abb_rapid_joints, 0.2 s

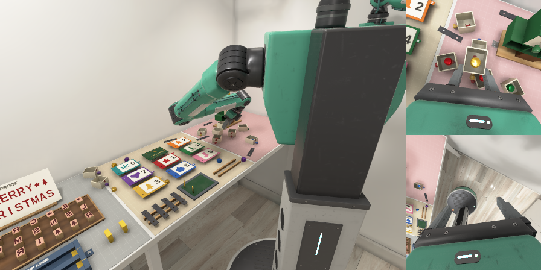R joints 129 58 -108 112 -66 98 -128, 492 -303 1244, 0 0 -100, 0 -100 0, 110. L joints 40 43 -58 105 27 -104 110, 568 329 853, 22 46 -86, 90 -45 -1, 47. Torso joints 699. Base. Camera -631 201 1366, 88 20 -43, 20 -98 -6
T_ROB_R: MoveAbsJ [129.1,58.4,-107.6,111.9,-65.5,97.7,-127.9], vmax, fine, tool0;
T_ROB_R: g_MoveTo 110.0;
T_ROB_L: MoveAbsJ [39.8,43.0,-58.3,104.7,26.7,-104.2,110.2], vmax, fine, tool0;
T_ROB_L: g_MoveTo 46.8;
Set_torso [698.6];
Set_base [0.0,0.0,0.0];

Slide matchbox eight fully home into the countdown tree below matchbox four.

T_ROB_R: MoveAbsJ [129.1,58.4,-107.6,112.0,-65.6,97.6,-127.9], vmax, fine, tool0;
T_ROB_L: MoveAbsJ [43.2,36.6,-60.4,99.9,25.4,-104.9,108.6], vmax, fine, tool0;
T_ROB_L: g_MoveTo 43.6;
Set_base [-0.2,0.0,0.0];
